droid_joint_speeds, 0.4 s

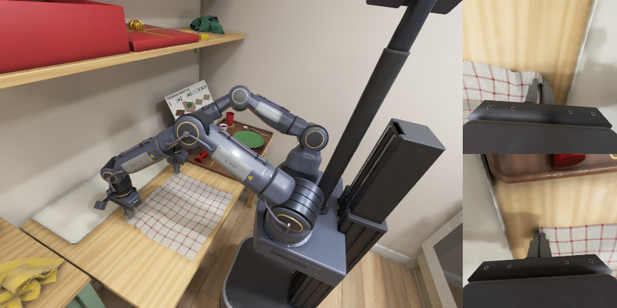R joints -10 77 15 54 -39 62 -52, 605 -10 779, -1 0 -100, -100 3 1, 2. L joints -8 70 -39 60 20 55 -111, 614 286 778, -1 0 -100, 100 -3 -1, 9. Torso joints 509. Base. Camera 124 631 1472, 26 -77 -58, -91 -39 11

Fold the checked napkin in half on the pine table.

[-0.01, -0.07, 0.00, 0.08, 0.01, 0.01, 0.03, 0.97, -0.06, -0.05, -0.08, 0.07, 0.06, 0.02, -0.04, 0.94, 0.001, 0.000, 0.000, 0.000]
